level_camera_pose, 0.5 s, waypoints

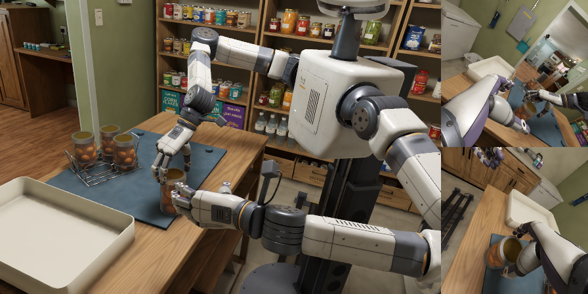R -93 485 771, 0 100 0, -67 0 -75, 82, tips 15 -2 124, 23 95 126, 6 95 125, -10 40 66, -21 40 59. L -8 395 581, -22 26 94, 97 0 23, 96, tips 15 9 124, 21 -102 125, 4 -102 126, -13 -103 122, -27 -99 105. Base. Camera 623, 4 45 89, 100 -8 0
R477621443500600500433500425082t500500500i500500500m500500500r500500500l500500500 L498599395478526594597500523096t500500500i500500500m500500500r500500500l500500500 B500500500

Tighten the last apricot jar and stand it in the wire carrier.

R476622443500600500433500426052t501529499i499484500m500482499r500500498l500500498 Lm500500499r500501500l499497498
